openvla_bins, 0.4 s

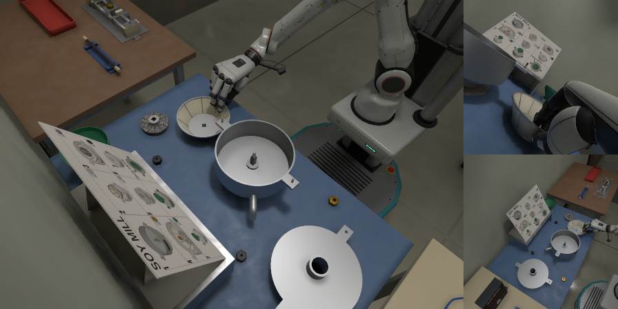R -41 -179 1133, -42 77 48, -60 16 -78, 0, tips 21 57 176, 33 75 178, 9 76 177, -14 58 84, -30 58 76. Base. Camera 888, 4 -56 -83

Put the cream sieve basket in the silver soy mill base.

124 102 101 128 128 128 0 128 128 128 128 128 128 128 128 128 127 129 126 128 129 126 128 128 128
